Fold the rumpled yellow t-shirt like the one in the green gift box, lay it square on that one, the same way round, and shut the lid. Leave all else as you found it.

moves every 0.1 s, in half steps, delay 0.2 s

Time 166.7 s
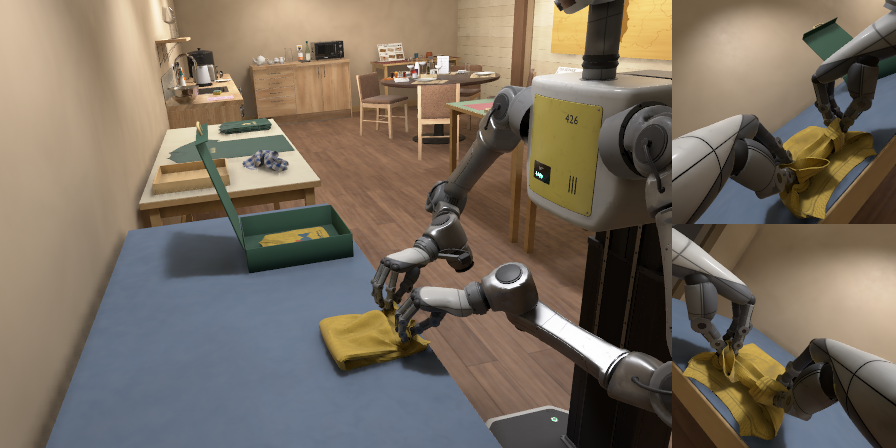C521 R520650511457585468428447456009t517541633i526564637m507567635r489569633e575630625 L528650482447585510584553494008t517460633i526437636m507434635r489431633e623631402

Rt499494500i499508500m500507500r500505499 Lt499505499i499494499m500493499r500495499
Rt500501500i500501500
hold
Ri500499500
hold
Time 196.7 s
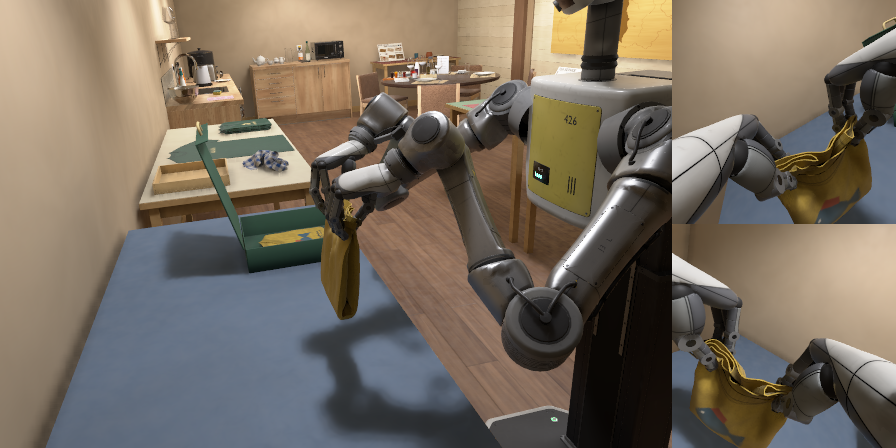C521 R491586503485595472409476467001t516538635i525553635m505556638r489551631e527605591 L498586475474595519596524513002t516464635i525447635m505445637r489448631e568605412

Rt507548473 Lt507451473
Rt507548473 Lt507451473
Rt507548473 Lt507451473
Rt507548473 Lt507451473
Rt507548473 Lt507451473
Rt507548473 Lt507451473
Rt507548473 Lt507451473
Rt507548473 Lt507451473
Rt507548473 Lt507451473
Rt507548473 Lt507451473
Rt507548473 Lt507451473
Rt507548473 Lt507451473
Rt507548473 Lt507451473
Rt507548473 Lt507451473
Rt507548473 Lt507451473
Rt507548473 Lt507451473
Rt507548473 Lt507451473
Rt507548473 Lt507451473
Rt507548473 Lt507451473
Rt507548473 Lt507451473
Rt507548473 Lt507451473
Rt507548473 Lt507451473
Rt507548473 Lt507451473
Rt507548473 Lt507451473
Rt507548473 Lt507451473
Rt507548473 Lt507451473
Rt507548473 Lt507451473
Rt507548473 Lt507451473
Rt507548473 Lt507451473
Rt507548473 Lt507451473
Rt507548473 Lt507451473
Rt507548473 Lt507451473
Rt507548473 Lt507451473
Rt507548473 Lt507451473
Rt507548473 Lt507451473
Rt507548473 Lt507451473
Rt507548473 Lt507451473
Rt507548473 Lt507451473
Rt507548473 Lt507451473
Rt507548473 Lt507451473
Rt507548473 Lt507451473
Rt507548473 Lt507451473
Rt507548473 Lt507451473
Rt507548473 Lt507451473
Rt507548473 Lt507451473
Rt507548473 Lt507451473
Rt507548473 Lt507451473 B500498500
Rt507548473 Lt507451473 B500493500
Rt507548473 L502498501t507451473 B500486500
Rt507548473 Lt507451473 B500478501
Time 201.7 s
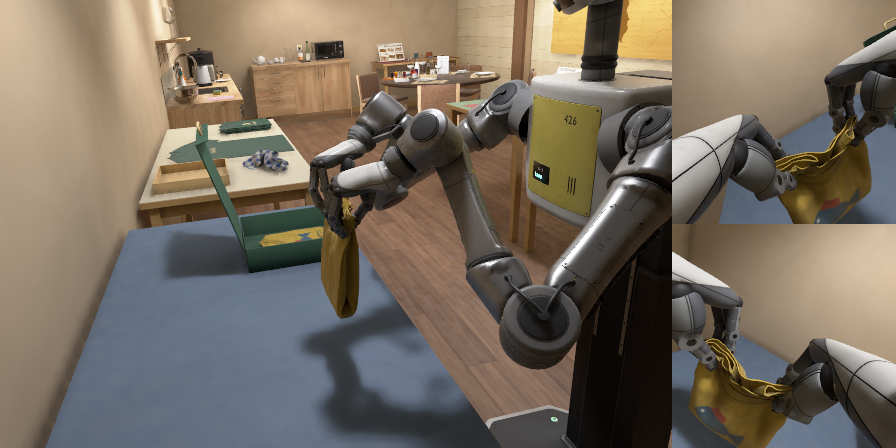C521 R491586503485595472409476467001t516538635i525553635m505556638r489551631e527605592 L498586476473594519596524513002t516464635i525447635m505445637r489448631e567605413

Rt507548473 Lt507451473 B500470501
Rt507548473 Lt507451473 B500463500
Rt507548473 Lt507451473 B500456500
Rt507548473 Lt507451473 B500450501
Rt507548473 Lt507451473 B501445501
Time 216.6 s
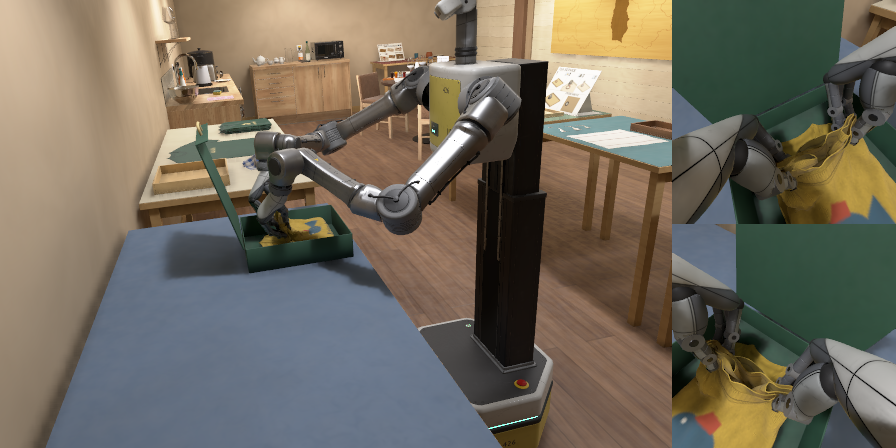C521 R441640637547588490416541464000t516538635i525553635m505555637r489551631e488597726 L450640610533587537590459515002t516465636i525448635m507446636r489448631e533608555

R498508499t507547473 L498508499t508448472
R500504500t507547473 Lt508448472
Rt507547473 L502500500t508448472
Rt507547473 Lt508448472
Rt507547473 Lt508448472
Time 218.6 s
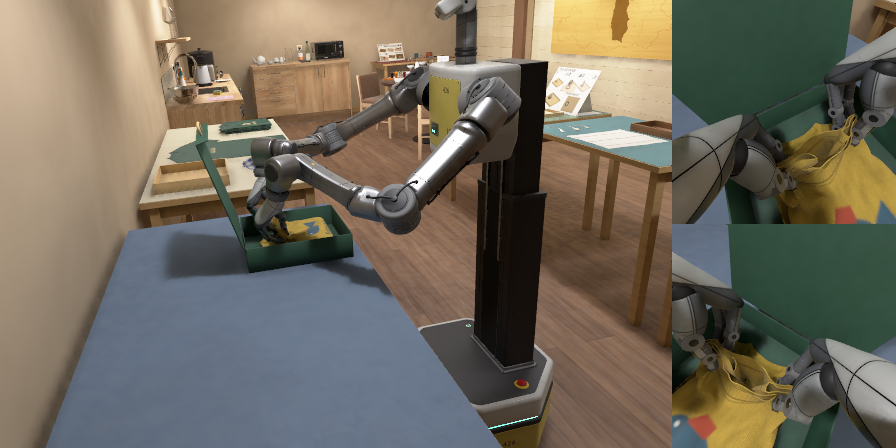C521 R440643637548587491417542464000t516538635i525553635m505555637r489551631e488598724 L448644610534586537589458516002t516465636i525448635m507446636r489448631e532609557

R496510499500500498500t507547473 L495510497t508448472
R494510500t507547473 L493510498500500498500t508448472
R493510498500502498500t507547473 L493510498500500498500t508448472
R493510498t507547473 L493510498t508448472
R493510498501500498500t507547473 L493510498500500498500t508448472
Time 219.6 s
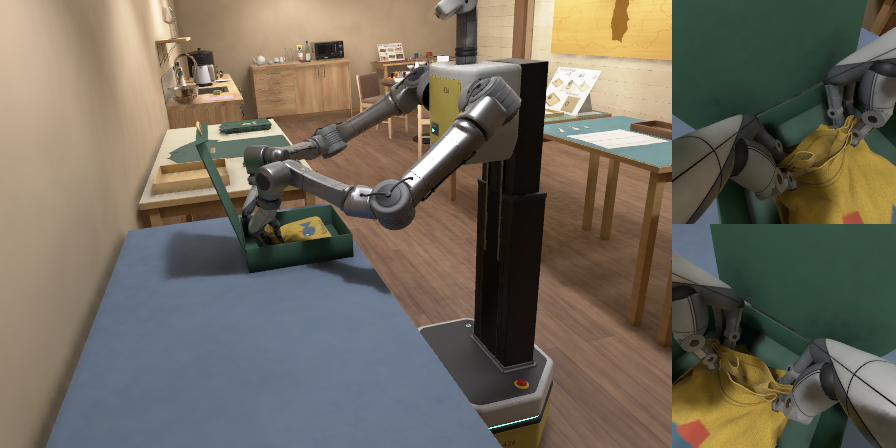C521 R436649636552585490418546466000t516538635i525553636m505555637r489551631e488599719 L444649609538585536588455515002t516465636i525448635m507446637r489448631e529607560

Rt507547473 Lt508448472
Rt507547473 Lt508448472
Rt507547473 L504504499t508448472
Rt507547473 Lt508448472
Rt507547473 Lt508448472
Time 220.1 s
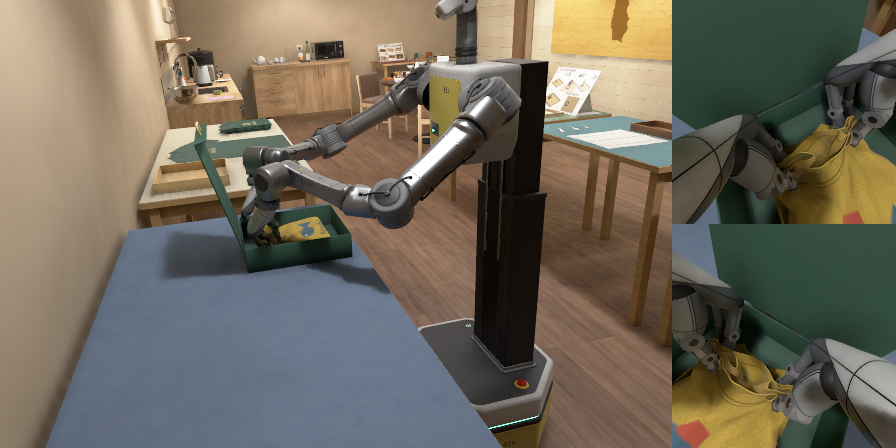C521 R435649636552585490418546466000t516538635i525553636m505555637r489551631e487599719 L443649609538585536588455515002t516465636i525448635m507446637r489448631e529607560

Rt507547473 Lt508448472
Rt507547473 Lt508448472
Rt507547473 Lt508448472
Rt507547473 Lt508448472
Rt507547473 Lt508448472
Rt507547473 Lt508448472
Rt507547473 Lt508448472
Rt507547473 Lt508448472
Rt507547473 Lt508448472
Rt507547473 Lt508448472
Rt507547473 Lt508448472
Rt507547473 Lt508448472
Rt507547473 Lt508448472
Rt507547473 Lt508448472
Rt507547473 Lt508448472
Rt507547473 Lt508448472
Rt507547473 Lt508448472
Rt507547473 Lt508448472
Rt507547473 Lt508448472
Rt507547473 Lt508448472
Rt507547473 Lt508448472
Rt507547473 Lt508448472
Rt507547473 Lt508448472
Rt507547473 Lt508448472
Rt507547473 Lt508448472
Rt507547473 Lt508448472
Rt507547473 Lt508448472
Rt507547473 Lt508448472
Rt507547473 Lt508448472
Rt507547473 Lt508448472
Rt507547473 Lt508448472
Rt507547473 Lt508448472
Rt507547473 Lt508448472
Rt507547473 Lt508448472
Rt507547473 Lt508448472
Rt507547473 Lt508448472
Rt507547473 Lt508448472
Rt507547473 Lt508448472
Rt507547473 Lt508448472
Rt507547473 Lt508448472
Rt507547473 Lt508448472
Rt507547473 Lt508448472
Rt507547473 Lt508448472
Rt507547473 Lt508448472
Rt507547473 Lt508448472
Rt507547473 Lt508448472
Rt507547473 Lt508448472
Rt507547473 Lt508448472
R502500501t506545476i492475487m500483490r500501500 Lt507450474i493524487m498515491r499500500
R502496501500500502500t503529487i496488494m501495496r500508501 L504502499t504467486i497510494m499505495r499493501
R502492500499500504500t500504497i499508499m501509497r500516501 L504500499499500502500t500493496i500489501m499490498r500488500
R500492500t499491500i500517501m501515499r500518500 L504498499499502504500t499506499i500482501m500484499r500485500
R498492500499500502500t498488500i501520500m500515498 L500496498t499509499i499481500m499485499
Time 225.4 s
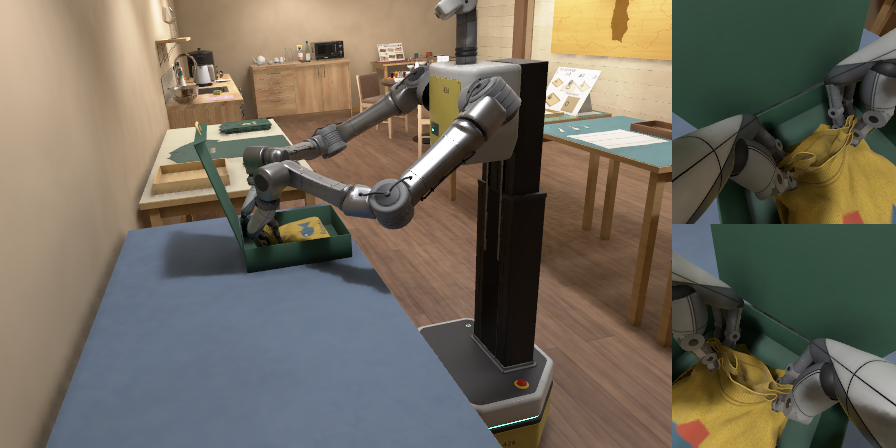C521 R435649636550586490417544465003t517540633i524559636m507561636r489562632e488599720 L443649608537586536588456515006t516462634i526440636m507438636r488440632e529607560

R498492499499500504500t498487501i500515499m500511500r500506499 L497492497499500504500t498511500i498486498m500488500r500491500
R498492499499502504500t499495500i500504499m500504499r500504500 L496492499499500504500t499505500i499496499m500491500r500491500
R498494499500502506500t500499500i500498499m500499500r500502500 L498494499500502506500t500501500i500501500r500495500
R498492499498500507500t500502500m500498500 L496492499498502507500t501495500i500501500m500499500r500501500
R498492499498500507500i500498500 L496492499498500507500t501487498i500503499m500504500
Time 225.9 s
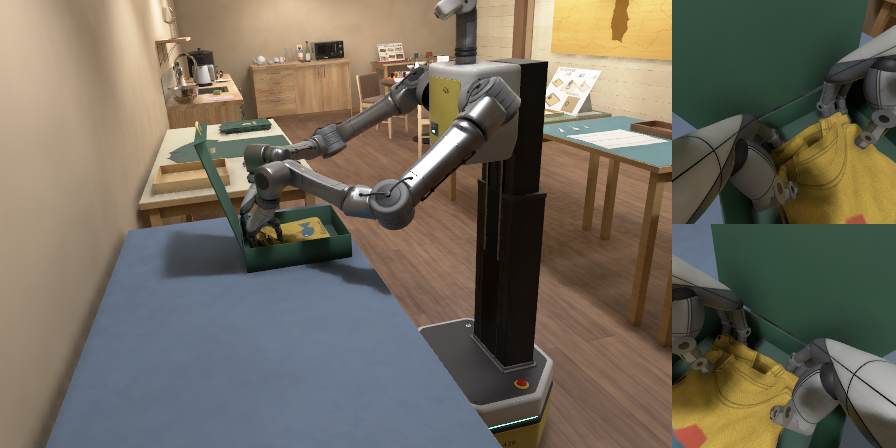C521 R434647635547588488415541466028t515528634i525573635m507572635r489572631e488599720 L442648608534588534590460514031t515472634i525427635m506423635r488427631e530607559

R494490500498502507500 L494490500498500507500t502480495i499507498m500507499
R494488500498502507500 L495490497498502509500t502479493i499510497m500508498
R496486499498500509500 L495486497499502511500t500488496i500507499m500505499r500501500
R497484497499500511500 L496484499498500509500t499499500i500502500m500502500r500502500
R497482497496502509500 L494480500498500509500t498504502i500499501m500500501
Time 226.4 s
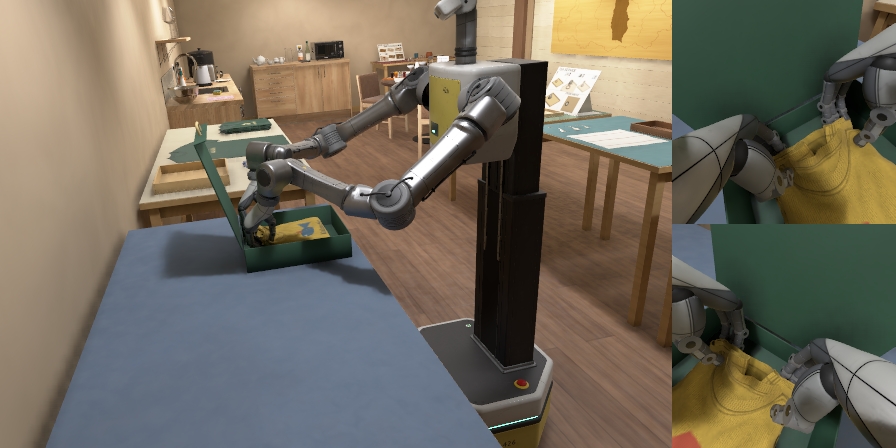C521 R432645635541590486413535466025t515530634i525572635m507571635r489572631e488599722 L440646607528590532593466514004t518453630i524433633m506431633r489430631e530607558

R496478499496502509500 L494478500498500509500t498505502i500498501r500502500
R496476501498500509500 L498476499498502509500t498505502r500502500
R498472500499500511500e496490507 L500470498497502511500t499504502i501498501r500502500
R502466500497500511500e497490511 L500466498497500511500t499504501r500502500
R505462503497500511500e497492513 L503464497499500511500t498511502i500497501m500498501r500495500
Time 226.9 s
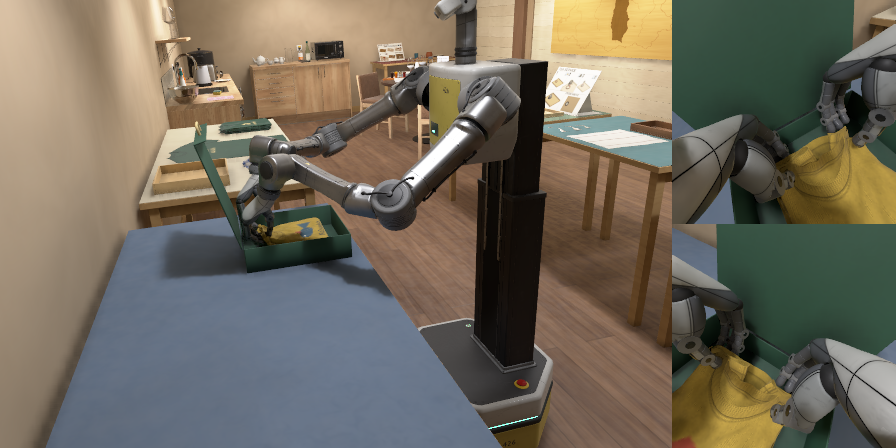C521 R430639635532593484410525466026t515530634i525572635m507571635r489572631e488598725 L438640607520593530596475514012t517459633i524431635m506431634r489433631e531606557

R506460509497502511500 L509460496497502511500m500497501r500494500
R511458510497502511500 L513458495497502513500i500498500e507492480
R513456511497502511500 L516454496497500513500
R517458510497500511500 L520456497497500511500
R519462510499500511500 L520462497499502511500
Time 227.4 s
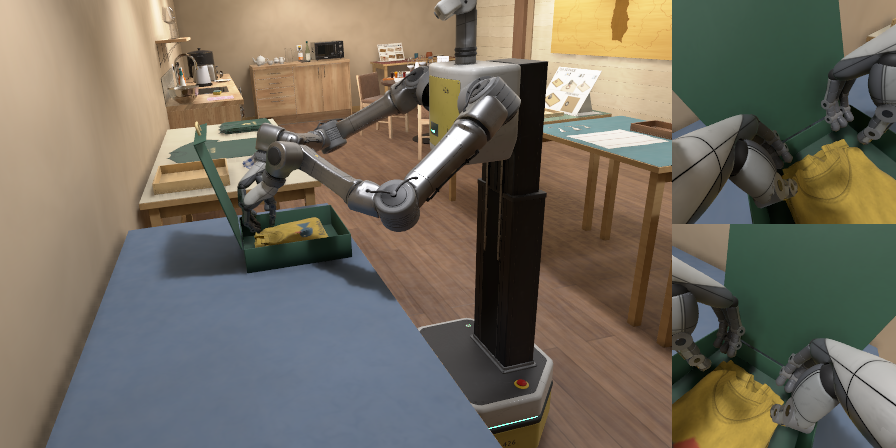C521 R431628637520596480407513466025t515530634i525572635m507571635r489572631e488596731 L440628606508596527598488514025t515470635i525428635m506428635r489428631e533605552

R515466511498500509500 L518468498498502509500
R513476509499500504500 L516476498
R507488504500500502500 L510488500500500502500
hold
R502498500
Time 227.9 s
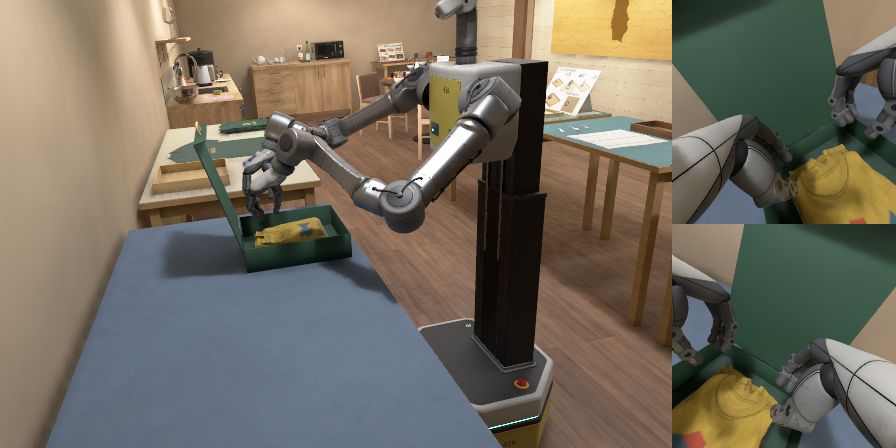C521 R434622639515597479406507466025t515530634i525572635m507571635r489572631e489595735 L443622605503597526599493513025t515470635i525428635m506428635r489428631e535605548

hold
R502496501 L502496500
R502488500e500490498 L502488500e496486501
R502474500e500476498 L502474500e496472501
R504462499e500464498 L502462500e496462501
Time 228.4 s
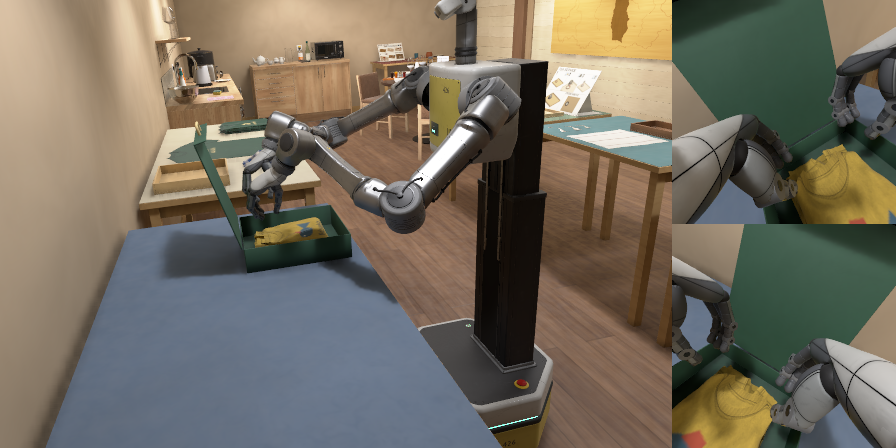C521 R434620639515597479406507466025t515530634i525572635m507571635r489572631e489595735 L442620605503597526599493513025t515470635i525428635m506428635r489428631e535604548

R504452501e497458497 L504452501e494456501
R502448501e497456497 L504448501e495456503
R502450500e497456497 L502450500e495456503
R502458500e499460496 L502460500e497458503
R502462500e501462496 L502462500e499460502
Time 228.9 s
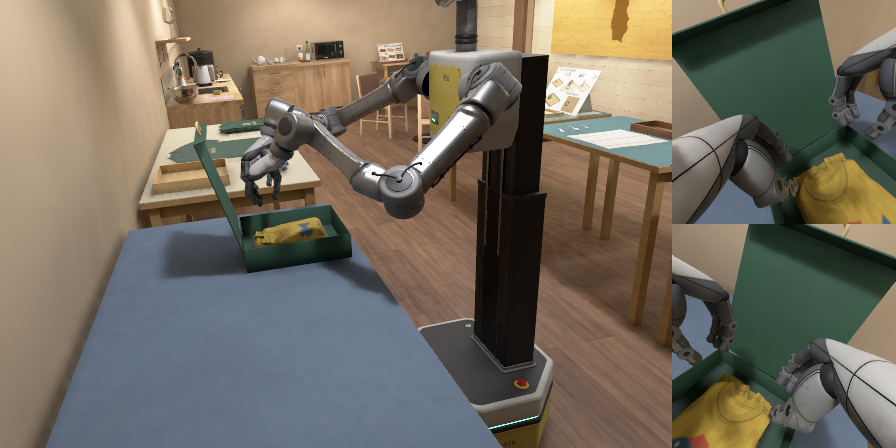C521 R434608639515597479406507466025t515530634i525572635m507571635r489572631e488583735 L443609605503597526599493513025t515470635i525428635m506428635r489428631e534593548

R502456500e499460496 L502456501e497456503
R502454500e499458496 L502456501e497456503
R504454499e500458498 L502456500e497456503
R504460499e500460498 L502458500e499458502
R502460501e500460498 L502458500e497458503
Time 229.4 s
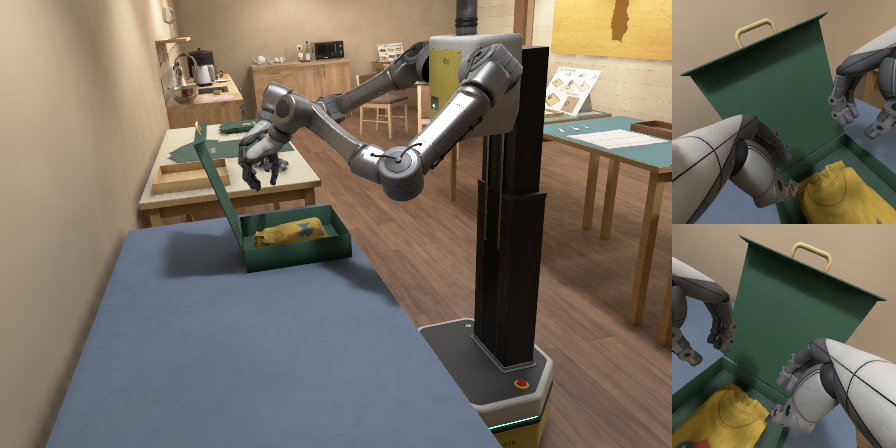C521 R434597639515597479406507466025t515530634i525572635m507571635r489572631e488572735 L442598605503597526599493513025t515470635i525428635m506428635r489428631e534581548

R502460501e500460498 L504460499e499460502
R502460500e501462496 L504462501e499460502
R502468500e503464497 L502468501e501462504
R502480500e501478498 L502480500e500476506
Re500492498 Le499492502
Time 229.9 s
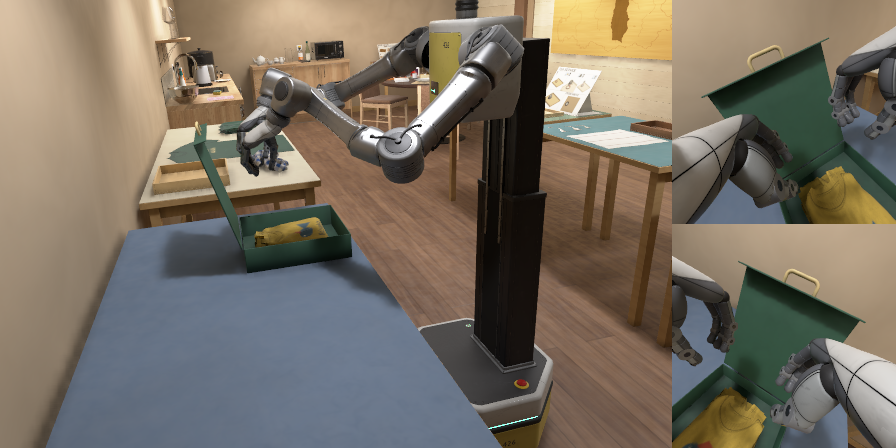C521 R434587639515597479406508466025t515530634i525572635m507571635r489572631e489561735 L442588605503597526599493513025t515470635i525428635m506428635r489428631e535571548

hold
hold
hold
R504496501
R504492501t500498500i500502500m500502500r500502500 L506496499
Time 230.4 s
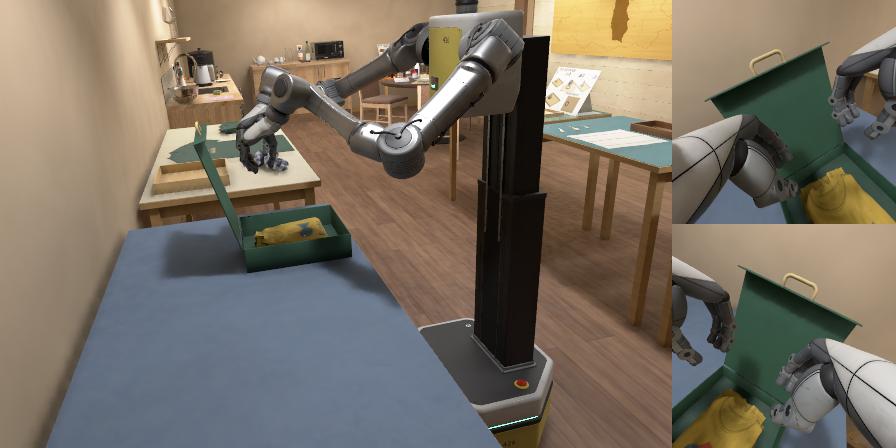C521 R434587639515597479406507466025t515530634i525572635m507571635r489572631e489560735 L442587605503597526599493513025t515470635i525428635m506428635r489428631e535570548

R503482497500502502500 L510494491499500502500
R503468495501502506500 L516492482
R504456491502502508500 L524490471497502505500
R503446489502502510500 L532486463495502505500
R502436485502504510500 L538486455496502507500
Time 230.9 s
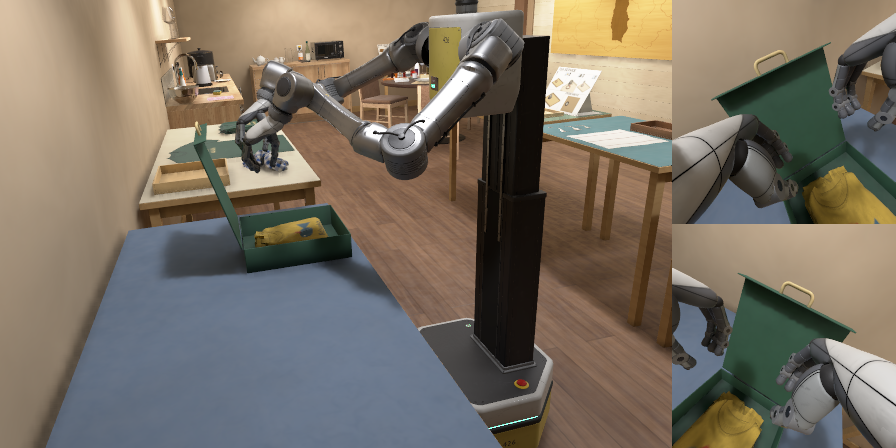C521 R434581638511597480405504468029t515528634i525574635m507573635r489574631e487558734 L445586601501597524599496513025t515470635i525428635m506428635r489428631e538570545

R500430482503504512500 L543488450496502507500
R495430479505504513500 L547490449496502507500
R492434477505504511500 L549494449496502507500
R490436476505504511500 L549498449496502507500
R485438475504504509500 L549500451494502508500
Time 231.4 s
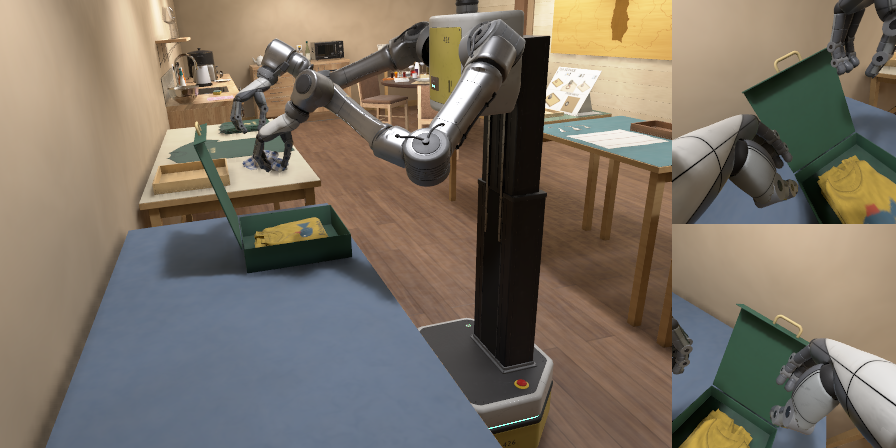C521 R432562632499599483404495471029t515528634i525574635m507573635r489574631e482549728 L458584586494598520599504511026t515470635i525428635m506428635r489428631e551572533

R479440472506504509500 L552504452494502508500
R474446469506504509500e483452455 L552508454494502508500
R470450470504502509500 L552508454496502507500
R466458471504502507500 L552508454496502509500
R464470472504504507500 L554510453494502510500
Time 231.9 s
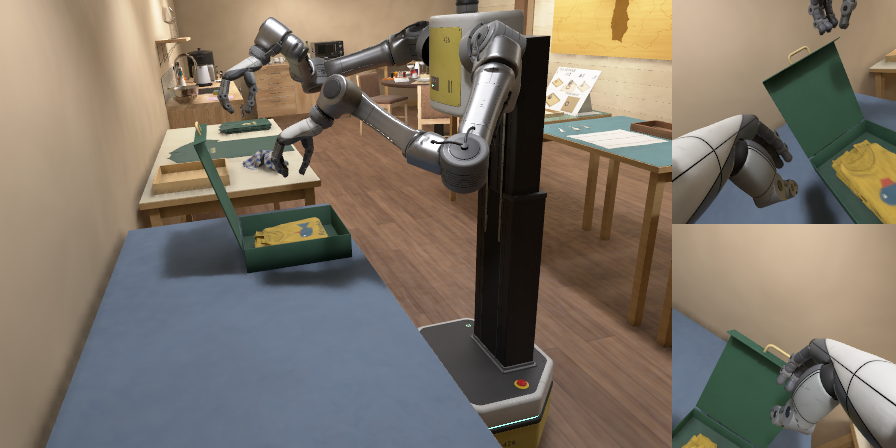C521 R424547624491599489404489474029t515528634i525574635m507573635r489574631e477537716 L471585573486598515599513509026t515470635i525428635m506428635r489428631e570573523

R462482472504504509500 L552512454494502510500
R458492473504502509500 L552514452494500510500
R454498474504502507500 L550518452494500510500
R451502477501502506500 L550520454494500510500
R451504479501502506500 L547520457494500510500e582492490
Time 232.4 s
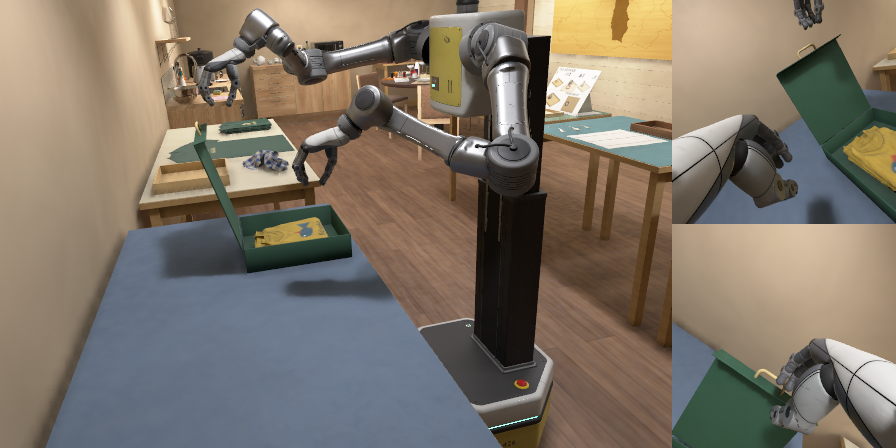C521 R412544616486599493404484476029t515528634i525574635m507573635r489574631e476531704 L484590559476597510597523507026t515470635i525428635m506428635r489428631e594574517

R456506482502502508500 L542520463494500510500
R463506484 L533516469496500509500
R471506491499502504500 L524512480
R483504496 L516506488499500502500
L507502496
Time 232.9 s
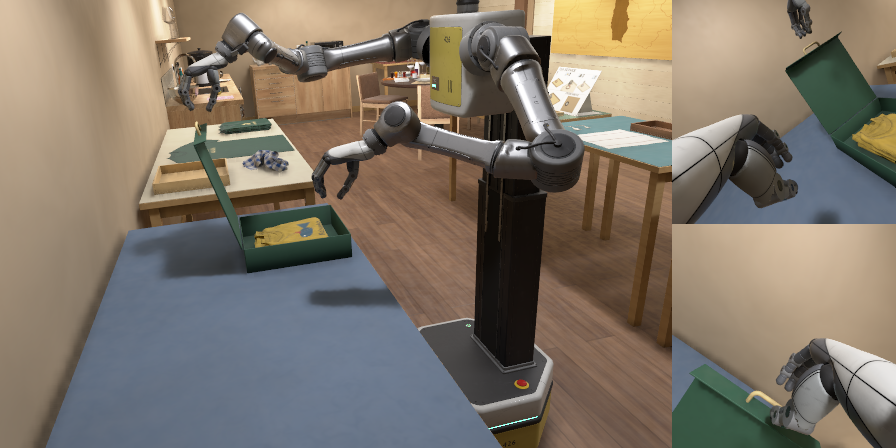C521 R401546611482598495404481477029t515528634i525574635m507573635r489574631e477528695 L493594550469595507595530506026t515470635i525428635m506428635r489428631e613572516

R501500504500500502500
hold
L503498503
hold
hold
L501498506
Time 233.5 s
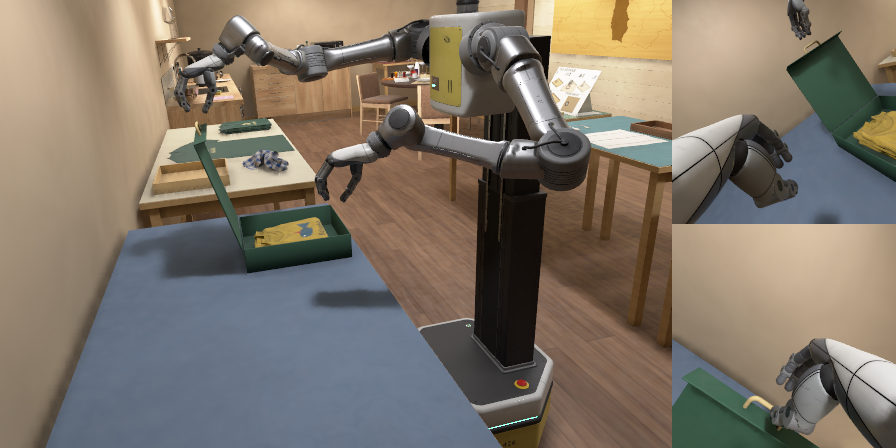C521 R400546611481598496405481477029t515528634i525574635m507573635r489574631e477528694 L493595549469595507595531506026t515470635i525428635m506428635r489428631e614572516

R501500506
hold
hold
hold
L496498516t500502500i500498500m500498500r500498500
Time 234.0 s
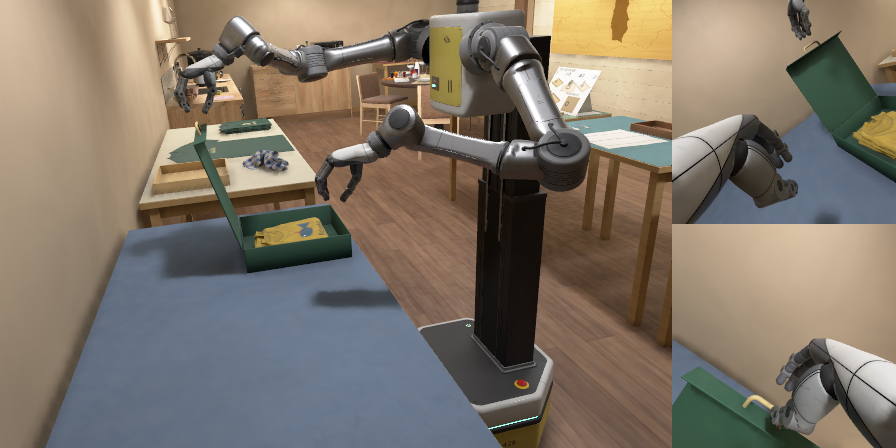C521 R400546611481598495405481477029t515528634i525574635m507573635r489574631e477528694 L493595549469595507595530506026t515470635i525428635m506428635r489428631e614572516

L491500529500502498500t499506500i500495500m500495500r500494500
R503498503 L483502546499502496500t499509499i500491500m500491500r500491500
L475504558500502494500t498511499i500489500m500489500r500489500
L470506571500502492500t498511500i500489500m500489500r500489500
L470510578500502492500t499509500i500492500m500492500r500492500
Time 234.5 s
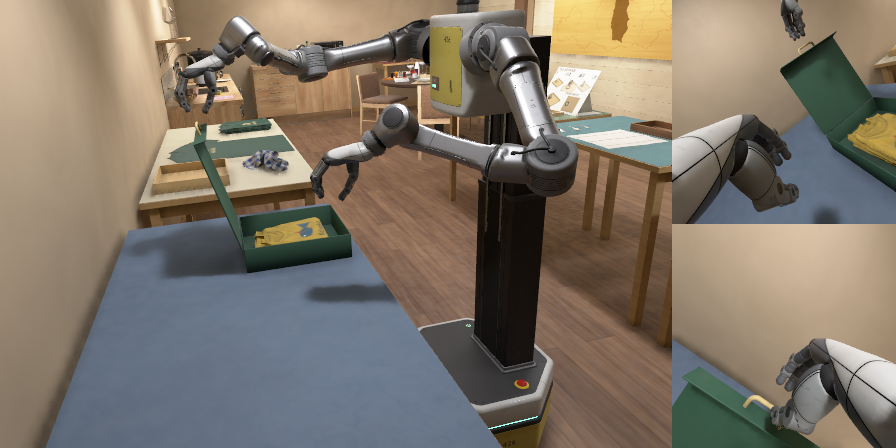C521 R400546611481598496405481477029t515528634i525574635m507573635r489574631e477528694 L490596558472596507596528505042t514478634i525420635m506420635r489419631e605577519

L468514580500502492500i500495500m500495500r500495500
L467516582500502490500
L467518582501502489500
L468520580502502491500
L468522580500504492500
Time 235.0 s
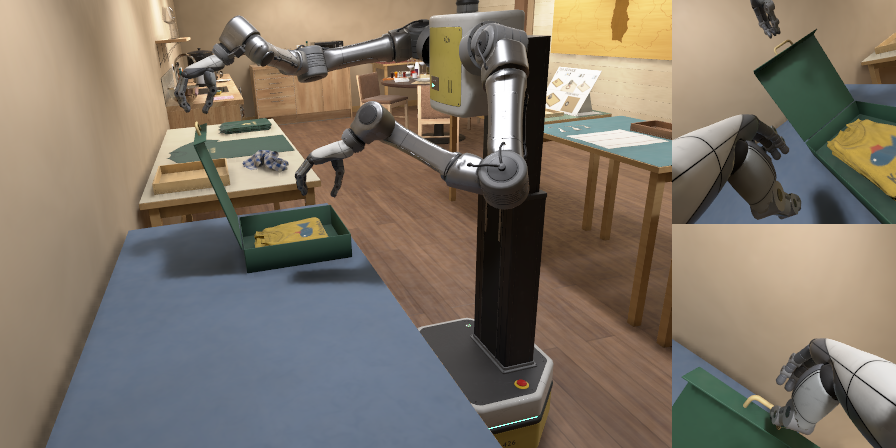C521 R400546611481598495405481477029t515528634i525574635m507573635r489574631e477528694 L481600579481598508598519504059t512487634i525412635m506411635r488411631e584586529

L468524580498504492500
L470526578498502492500e434514549
L471530575500502492500
L469534576500504494500
L471538573500504494500
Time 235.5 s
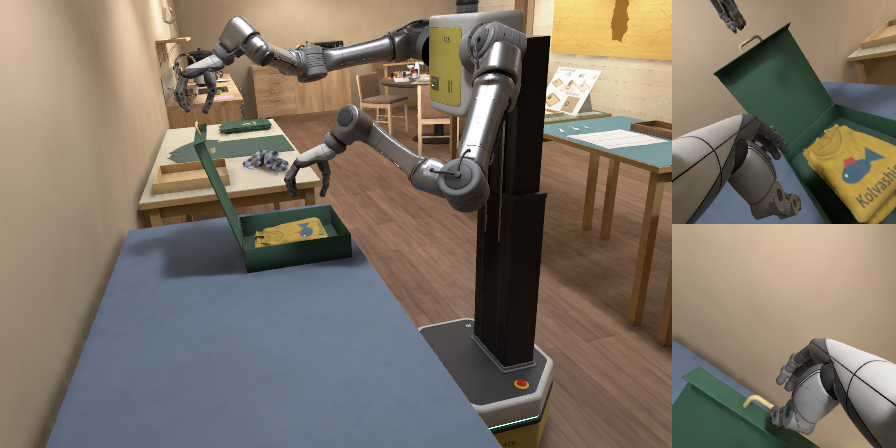C521 R400546611481598495405481477029t515528634i525574635m507573635r489574631e477528694 L472608600489599507599511501059t512487634i525411635m506411635r488411631e566591543

L472542571498502492500
L476548568498502492500
L478556561500504494500
L482564552500502494500
L486572543499502496500e487510538
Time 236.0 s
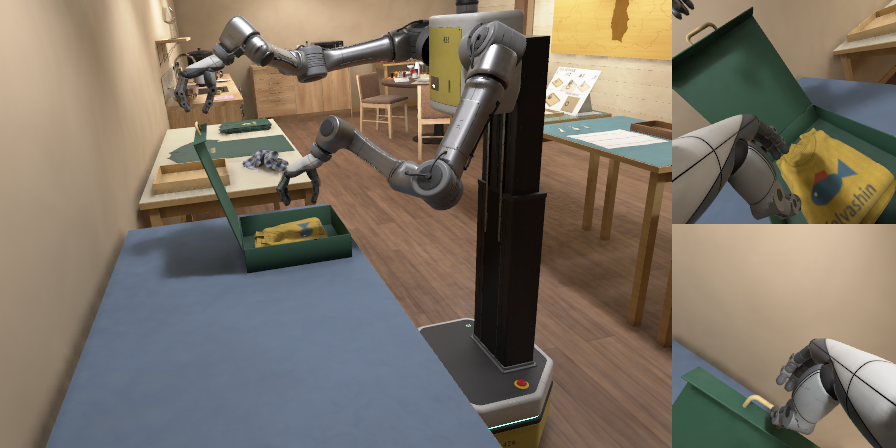C521 R400546611481598495405481477029t515528634i525574635m507573635r489574631e477528694 L464621619497600507600503498059t512487634i525411635m506411635r488411631e556595558

L490574533500500498500e494510532
L493570522501500498500
L496564517501500498500
L498550509
L501532506
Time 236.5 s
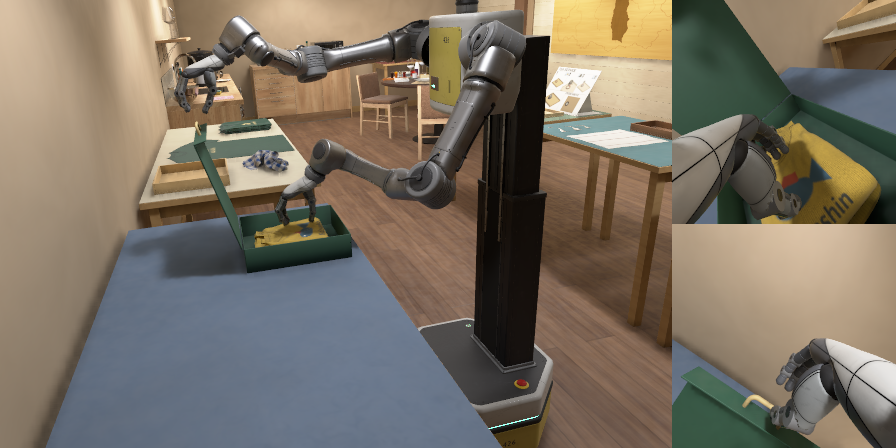C521 R400546611481598495405481477029t515528634i525574635m507573635r489574631e477528694 L461641627502600506600498497059t512487634i525411635m506411635r488411631e555598567

L502516501
hold
L502498500
hold
hold
hold
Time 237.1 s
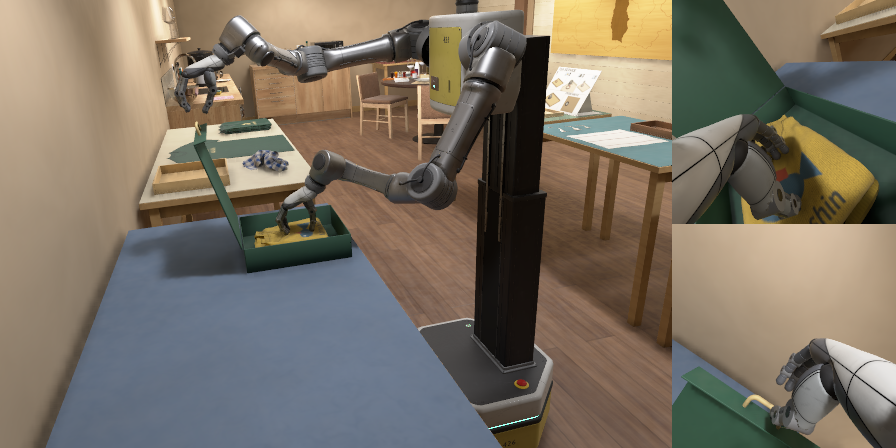C521 R400546611481598495405481477029t515528634i525574635m507573635r489574631e477528694 L461646628501600507600499497059t512487634i525411635m506411635r488411631e556600569

hold
L502498500
hold
hold
L502498500
hold
L500500500500500498500
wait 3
L502500500
hold
L502502501
hold
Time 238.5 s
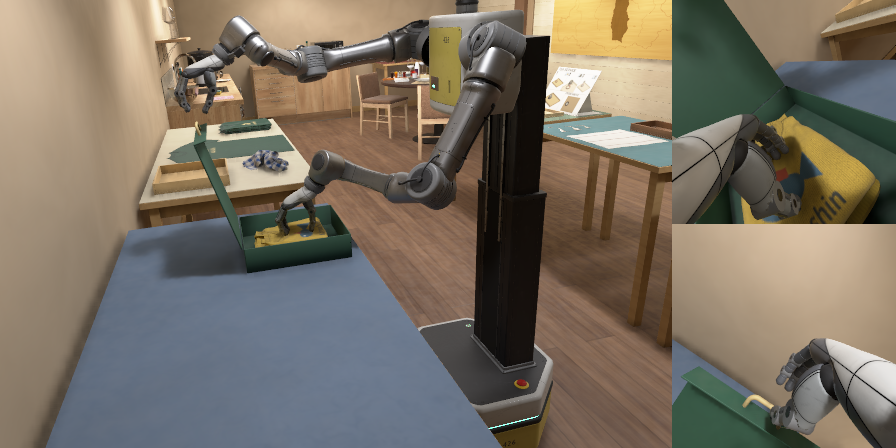C521 R400546611481598495405481477029t515528634i525574635m507573635r489574631e477528694 L461646628502600506600498497059t512487634i525411635m506411635r488411631e555599569

hold
L504498501
L506500500
L506500500
L507500502
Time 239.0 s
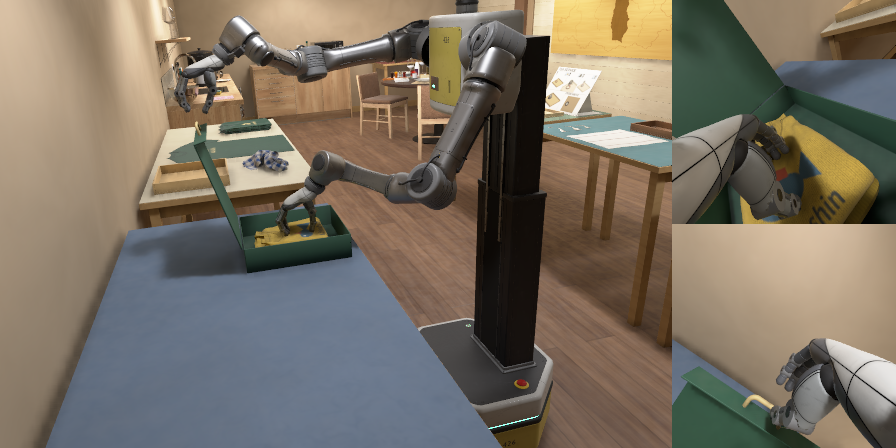C521 R400546611481598495405481477029t515528634i525574635m507573635r489574631e477528694 L461646628502600506600498497059t512487634i525411635m506411635r488411631e556600569

L509500502
L511500501
L511498501
L509500504
L509502502
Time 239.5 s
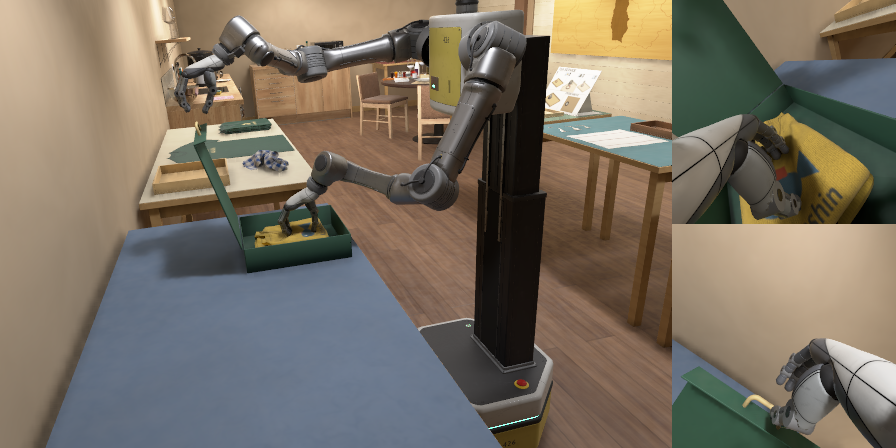C521 R400546611481598495405481477029t515528634i525574635m507573635r489574631e477528694 L463647628502600506600498497059t512487634i525411635m506411635r488411631e557600569

L507502502
L507502502
hold
hold
L502500500
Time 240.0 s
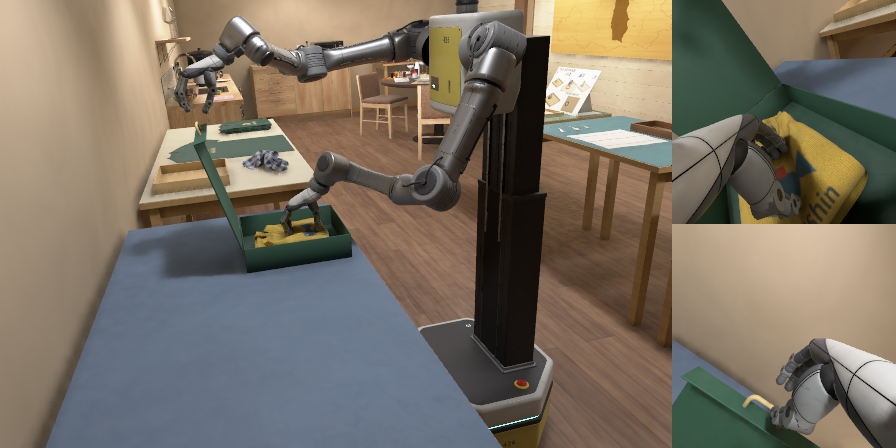C521 R400546611481598495405481477029t515528634i525574635m507573635r489574631e477528694 L464648629502600506600498497060t512487634i525411635m506411635r488411631e558601569

hold
Li500501500
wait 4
L502500501502500500500
L502502501
L502504501m500501500
L502504501
L502504501
L502506501500498500500
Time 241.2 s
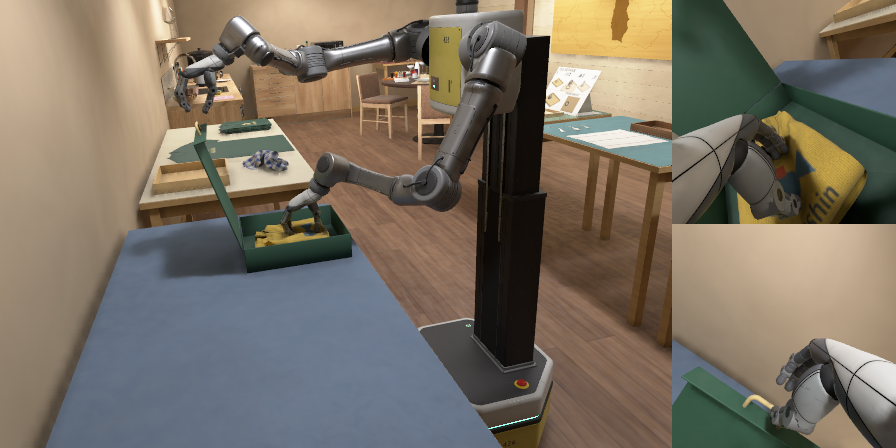C521 R400546611481598495405481477029t515528634i525574635m507573635r489574631e477528694 L464648629502600507600498497059t512487634i525411635m506411635r488411631e558601569

L504508501
L502498500500500500500i500501500
hold
hold
hold
